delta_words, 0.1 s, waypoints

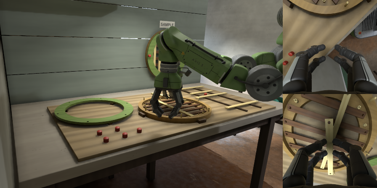R 153 268 991, 2 100 1, -64 2 -77, 12, tips 18 -14 146, 18 14 146, -18 14 146, -18 -14 145. L 96 259 731, 0 100 0, 95 0 -32, 24, tips 18 20 147, 18 -20 146, -18 -19 146, -18 20 146. Base. Camera 350, 1 25 97, 100 -3 0

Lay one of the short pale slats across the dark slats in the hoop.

R left 60 down 2 near 60 cw 15 tipleft 1 close 12t500515493i500478490m500478489r500523489 L right 0 tipaway 0t500501500i500499500m500500500r500501500 B500500500
